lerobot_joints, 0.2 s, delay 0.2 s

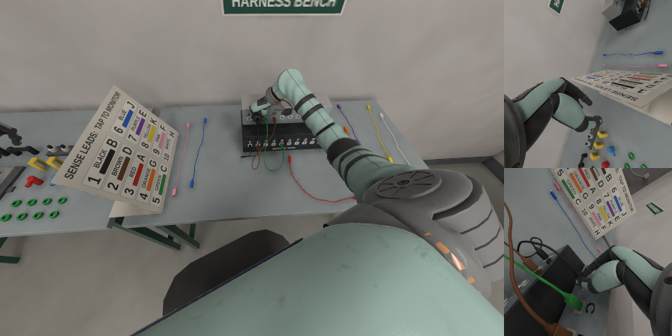R joints 36 38 -7 77 93 -94 -29, 556 -301 153, 18 -9 -98, 45 89 0, 0, tips 17 30 104, 14 48 106, 5 38 53. L joints 66 87 -51 105 112 -69 7, 497 329 352, 17 18 -97, -72 70 0, 15, tips 13 -20 104, 13 -59 105, 5 -36 62. Torso joints 359. Base. Head -26 55. Camera 68 -27 627, 49 -26 -83, -44 -90 1
{"right_j1.pos": 36.1, "right_j2.pos": 38.1, "right_j3.pos": -6.6, "right_j4.pos": 77.2, "right_j5.pos": 93.1, "right_j6.pos": -93.8, "right_j7.pos": -29.4, "right_grip.pos": 0, "right_thumb_x.pos": 16.9, "right_thumb_y.pos": 30.0, "right_thumb_z.pos": 104.2, "right_index_x.pos": 13.9, "right_index_y.pos": 47.7, "right_index_z.pos": 105.6, "right_middle_x.pos": 5.5, "right_middle_y.pos": 37.7, "right_middle_z.pos": 52.9, "left_j1.pos": 66.4, "left_j2.pos": 87.3, "left_j3.pos": -50.9, "left_j4.pos": 105.2, "left_j5.pos": 112.2, "left_j6.pos": -68.6, "left_j7.pos": 6.6, "left_grip.pos": 19, "left_thumb_x.pos": 13.4, "left_thumb_y.pos": -19.8, "left_thumb_z.pos": 103.9, "left_index_x.pos": 12.8, "left_index_y.pos": -58.6, "left_index_z.pos": 105.2, "left_middle_x.pos": 5.3, "left_middle_y.pos": -36.0, "left_middle_z.pos": 62.3, "t1.pos": 358.7, "forward.pos": 0.0, "left.pos": 0.0, "turn_left.pos": 0.0, "pan.pos": -26.2, "tilt.pos": 55.0}

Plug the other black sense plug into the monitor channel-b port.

{"right_j1.pos": 37.0, "right_j2.pos": 38.1, "right_j3.pos": -6.4, "right_j4.pos": 75.0, "right_j5.pos": 92.8, "right_j6.pos": -93.5, "right_j7.pos": -30.9, "right_grip.pos": 0, "right_thumb_x.pos": 17.9, "right_thumb_y.pos": 61.0, "right_thumb_z.pos": 88.2, "right_index_x.pos": 20.9, "right_index_y.pos": 15.4, "right_index_z.pos": 85.7, "right_middle_x.pos": 5.5, "right_middle_y.pos": 37.8, "right_middle_z.pos": 52.8, "left_j1.pos": 66.7, "left_j2.pos": 86.9, "left_j3.pos": -51.1, "left_j4.pos": 105.1, "left_j5.pos": 112.0, "left_j6.pos": -69.0, "left_j7.pos": 6.9, "left_grip.pos": 19, "left_thumb_x.pos": 12.9, "left_thumb_y.pos": -19.2, "left_thumb_z.pos": 104.6, "left_index_x.pos": 13.3, "left_index_y.pos": -58.2, "left_index_z.pos": 105.4, "left_middle_x.pos": 5.3, "left_middle_y.pos": -36.6, "left_middle_z.pos": 62.1, "t1.pos": 358.6, "forward.pos": 0.1, "left.pos": -0.2, "turn_left.pos": 0.0, "pan.pos": -26.3, "tilt.pos": 55.0}
